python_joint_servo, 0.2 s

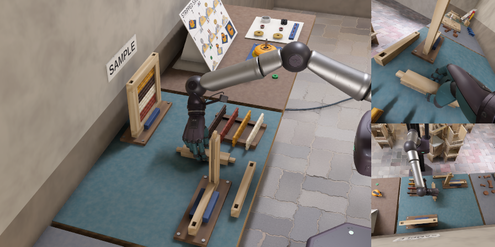R joints -2 70 12 43 28 78 -87, 639 194 868, -26 0 -97, -1 100 0, 27, tips 15 25 124, 24 67 125, 6 68 125, -10 40 63, -20 38 55. Torso joints 668. Base. Camera 221 1467 1999, 29 -75 -60, -94 -34 -2
arm.servo_j([-0.043, 1.229, 0.217, 0.753, 0.484, 1.353, -1.513])
arm.gripper.move(0.027)
arm.move_thumb(0.015, 0.025, 0.124)
arm.move_index(0.024, 0.067, 0.125)
arm.move_middle(0.006, 0.068, 0.125)
arm.move_ring(-0.010, 0.040, 0.063)
arm.move_little(-0.020, 0.038, 0.055)
torso.move(0.668)
base.move(0.000, 0.000, 0.000)

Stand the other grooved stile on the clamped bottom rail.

arm.servo_j([-0.042, 1.193, 0.220, 0.756, 0.483, 1.378, -1.492])
arm.gripper.move(0.013)
arm.move_thumb(0.018, 0.056, 0.113)
arm.move_index(0.022, 0.050, 0.119)
arm.move_middle(0.005, 0.052, 0.119)
